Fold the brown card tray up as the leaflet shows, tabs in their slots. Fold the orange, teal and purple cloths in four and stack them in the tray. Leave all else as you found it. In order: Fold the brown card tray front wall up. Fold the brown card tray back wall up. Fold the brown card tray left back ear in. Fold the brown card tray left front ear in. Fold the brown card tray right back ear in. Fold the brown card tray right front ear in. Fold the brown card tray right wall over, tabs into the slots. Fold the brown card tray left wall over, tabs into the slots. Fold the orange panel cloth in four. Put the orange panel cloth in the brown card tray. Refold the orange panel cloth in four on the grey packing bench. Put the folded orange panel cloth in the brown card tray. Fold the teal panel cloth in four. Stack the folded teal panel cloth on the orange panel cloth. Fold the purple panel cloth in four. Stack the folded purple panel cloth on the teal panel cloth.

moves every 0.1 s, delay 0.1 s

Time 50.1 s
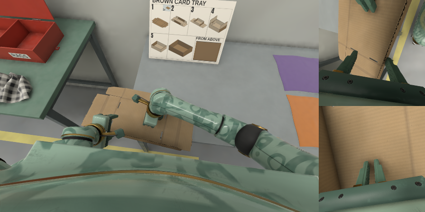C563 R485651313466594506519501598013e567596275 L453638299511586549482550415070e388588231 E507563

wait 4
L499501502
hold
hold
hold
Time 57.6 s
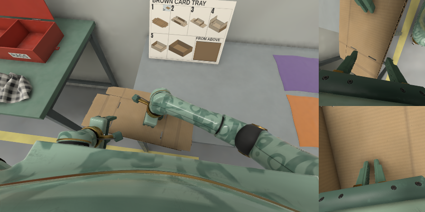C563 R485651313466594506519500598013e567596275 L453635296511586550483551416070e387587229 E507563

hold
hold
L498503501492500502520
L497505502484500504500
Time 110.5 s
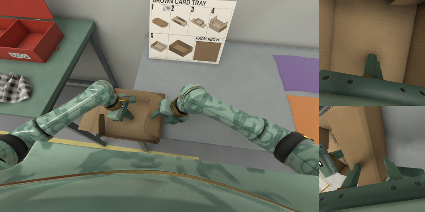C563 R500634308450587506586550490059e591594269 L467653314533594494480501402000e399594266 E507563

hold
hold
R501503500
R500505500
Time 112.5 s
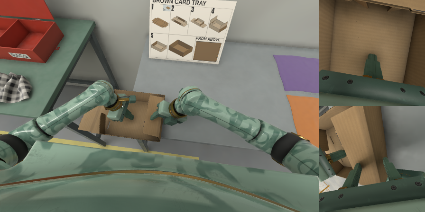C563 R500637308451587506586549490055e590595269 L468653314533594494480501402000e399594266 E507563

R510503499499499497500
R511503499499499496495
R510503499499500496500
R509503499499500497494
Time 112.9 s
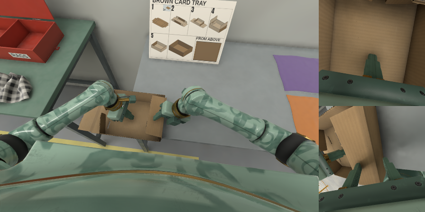C563 R503637308453588506587548490052e592594268 L468653314534594494480501402000e399594266 E507563

R506503500499500497500
R504503500499500496500
hold
hold
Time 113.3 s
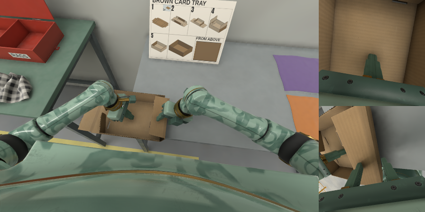C563 R506637307455589505589545490047e593593269 L468653314534594494480501402000e399594266 E507563

R499504501500500498493
R497505501500500497500
R497506501499500495500
R498507501499500494497
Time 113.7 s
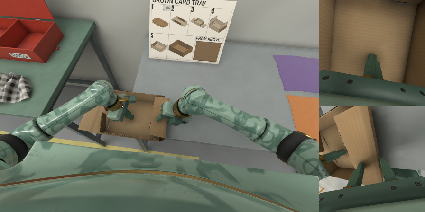C563 R505637307457590505590543490041e592593270 L468653314533594494480501402000e399594266 E507563

R499508501499500494500
R500509501499500494497
R499511501499500493500
R499513501499500491495
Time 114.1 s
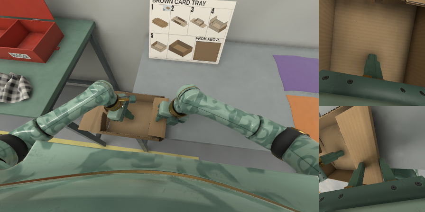C563 R504638308463593505592538490038e589593273 L467653314533594494480501402000e398594266 E507563

R499515501498500490500 L502509498
R500517501498500490500
R500519501498500489500
R501520501498500489490
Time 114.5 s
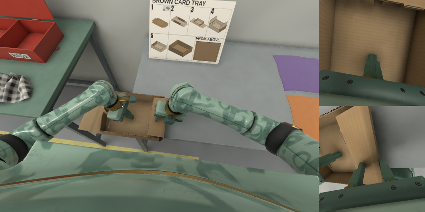C563 R503638308470595504595530489037e585592276 L467653314533594494480501402000e399594267 E507563

R501522501498500489500
R502522501498500490500
R500501502500500500510 L500501502500500500500
hold
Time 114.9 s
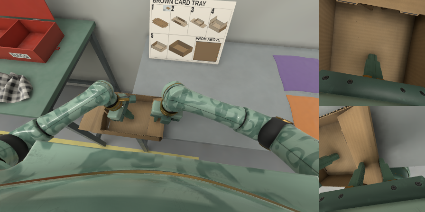C563 R502638308478598503597522489036e581591279 L468653314534594494480501402000e399594267 E507563

R499499502500500501492
hold
hold
hold
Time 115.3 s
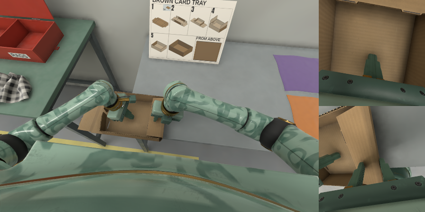C563 R502638308476597503596524489038e582591278 L468652314534594494480501402000e399594266 E507563

hold
L500503500
L500505500
L500507500
hold
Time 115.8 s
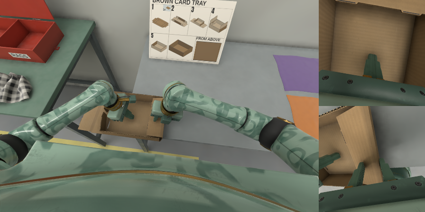C563 R502638308477597503597523489038e581591278 L468653314534594495480502402000e399594266 E507563

hold
L500508500
hold
hold
L500507500
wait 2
R506498499499501502505
R511495498499501504509
R511493498500500505500
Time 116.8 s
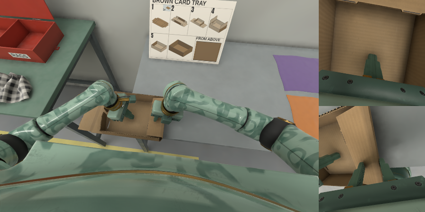C563 R503638308476597503596525488042e583591278 L468653314534594495480501402000e399594266 E507563

R509492499501500505503
R508492499500500506500
R510492499500500507500
R511492500501500507500
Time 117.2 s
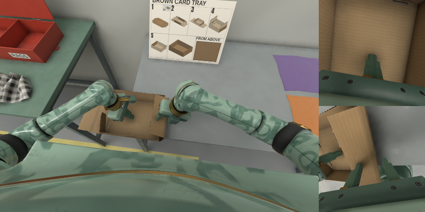C563 R507634307467594504594533488050e590590274 L468653314534594495480501402000e399594266 E507563

R511492500501500506500
R510493499500500504500
R510494499500500503500
R509495499
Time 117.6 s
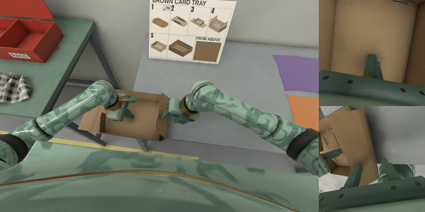C563 R512631307459591505590541489050e598589270 L468653314534594495480501402000e398594266 E507563

R508497500
R504498500
hold
hold
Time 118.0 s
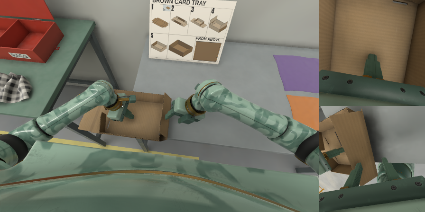C563 R515629306458590505590543489050e601588269 L468653314534594495480501402000e398594266 E507563

R500501501
hold
R498501501
R495502502
R490503503500500501500
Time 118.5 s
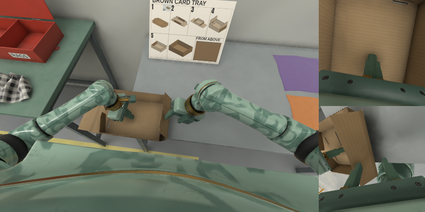C563 R514629306458591505590542489050e601588269 L468653314534594495480501402000e398594266 E507563

R486502503500500502503
R485504502500500502500
R485506502501500502503
R486507502501500503500
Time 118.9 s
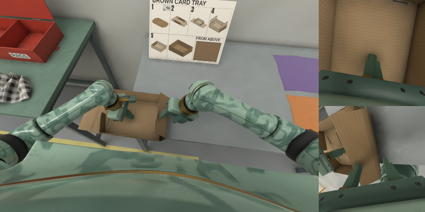C563 R508631307456589505589545489055e597590270 L468653314534594495480501402000e399594266 E507563

R489508502500500503503
R491508502500500502500
R492509502500501502500
R492509501
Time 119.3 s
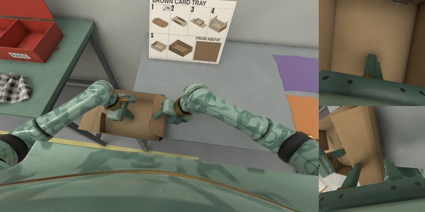C563 R504634308452588506587548489058e593593269 L468653314534594495480502402000e398594266 E507563

R494509501
hold
hold
R500502500
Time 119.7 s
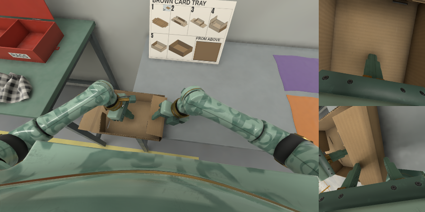C563 R502637308451587506586549489059e591594268 L468653314534594495480502402000e399594266 E507563

hold
hold
hold
R500502500500499499500
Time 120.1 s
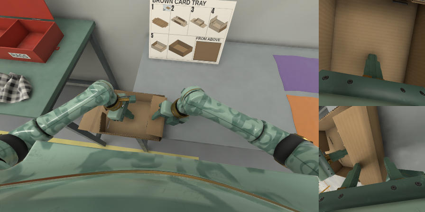C563 R501637308451587506586549489059e591594268 L468653314534594495480502402000e399594266 E507563

R499504500500499498500
R499506500499500497500
R498506500499500497496
R498506501500500497500
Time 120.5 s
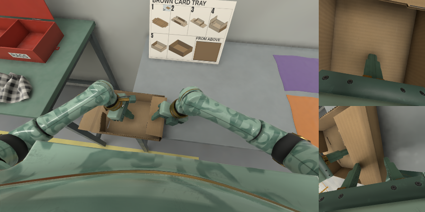C563 R501638308453588506588547489056e590595269 L468653314534594495480502402000e399594266 E507563

R498507501499500496500
R499506501499500494497
R499506501499499493500
R500507500499499492495
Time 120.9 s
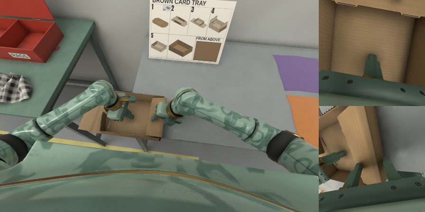C563 R500640308459591505590541489053e587595270 L468653314534594495480502402000e399594266 E507563

R500508500499500491500
R501508500498500491494
R502508500498500490500
R504508500499500489493
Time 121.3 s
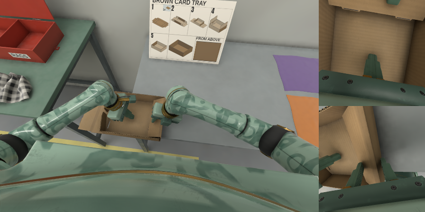C563 R500643308471596504595530488043e582594274 L468653314534594495480502402000e399594266 E507563

R503506500499500489500
R503505501498500489494
R504505500498499489500
R504505500499499490493
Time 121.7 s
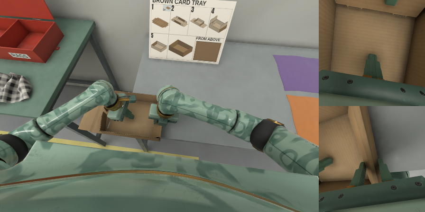C563 R501645308486599502598514488031e577593278 L468653314534594495480502402000e399594266 E507563

R504505500499500491500
R504503501499500492500
R504503501499500494500
hold
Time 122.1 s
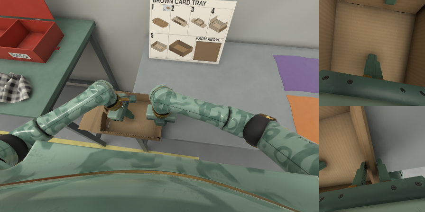C563 R502646308498600500599502488026e572591281 L468653314534594495480502402000e399594266 E507563

hold
R504503501500500498495
R504502501500500497492
R505501500
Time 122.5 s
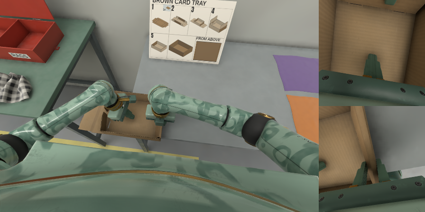C563 R502646308499600500599501488023e571591282 L468653314534594495480502402000e399594266 E507563

R506501500500500498490
hold
R506501500499500497490
R505502501499500497490
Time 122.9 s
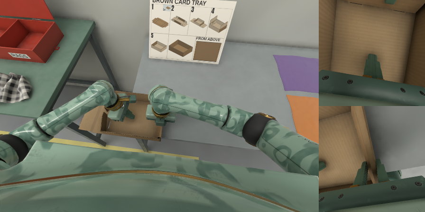C563 R502646308499600500599501488021e571591281 L468653314535594495480502402000e399594266 E507563

R505502500500500497490
hold
L496508500
hold
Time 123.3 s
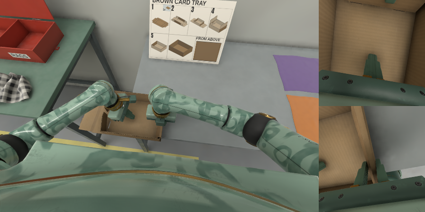C563 R503646308499600500599501488020e571591281 L468653314535594495480502402000e399594266 E507563

hold
hold
R505502501500500498500
R505501501500500501500
R505501500500500503500
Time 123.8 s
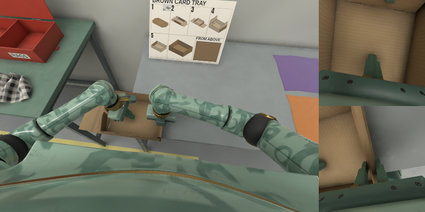C563 R503646308498600500599502488019e572591281 L469653314535593495480502402000e399594266 E507563

R505501500500500504500
R505501500500500504491 L496508500
R505501500501500504492
R505501500500500503492
